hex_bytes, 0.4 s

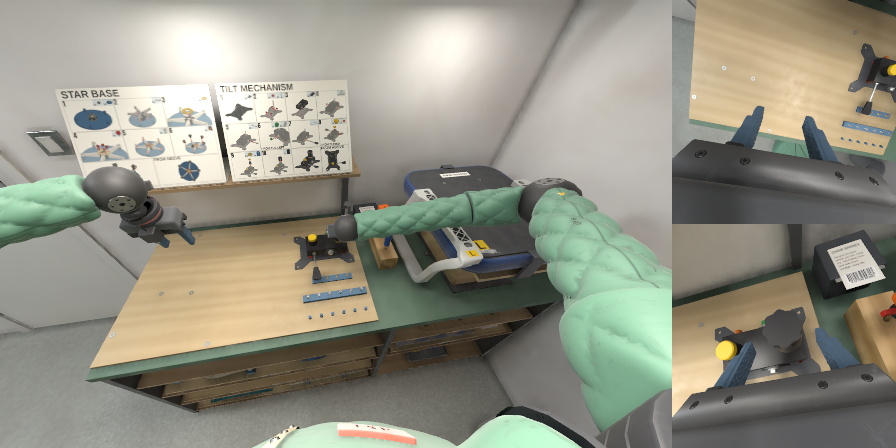R 18 643 641, -9 73 68, 99 0 14, 84. L -422 447 405, -4 97 25, 99 0 17, 55. Base. Head -6 43. Camera 1528, 0 69 73, 100 0 0

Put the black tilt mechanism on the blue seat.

7FC7FDA1D8008008003D08057FF806800800800805800800800800800
